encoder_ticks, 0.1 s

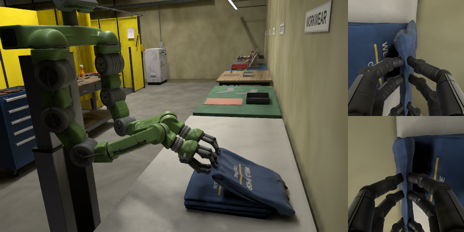R joints -15 -6 22 93 155 60 -4, 646 -74 965, 84 11 -53, -53 -2 -85, 1, tips 18 -9 146, 18 8 145, -18 8 146, -18 -10 148. L joints -22 -1 15 96 143 64 7, 641 48 965, 85 -5 -53, 53 2 85, 1, tips 20 7 145, 18 -9 144, -18 -7 147, -18 10 148. Torso joints 765. Base. Camera 784 -1011 1448, -28 92 -28, 96 28 -5
1875,1979,2303,3104,3816,2731,2004,1,18,-9,146,18,8,145,-18,8,146,-18,-10,148,1799,2036,2222,3136,3675,2776,2127,1,20,7,145,18,-9,144,-18,-7,147,-18,10,148,765,0,0,2048

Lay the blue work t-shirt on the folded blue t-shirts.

1867,1944,2293,3124,3813,2711,2025,0,18,13,133,18,-23,126,-18,-27,123,-18,27,123,1786,2003,2211,3153,3663,2755,2160,0,19,-14,132,18,20,127,-18,29,123,-18,-29,123,765,0,0,2048
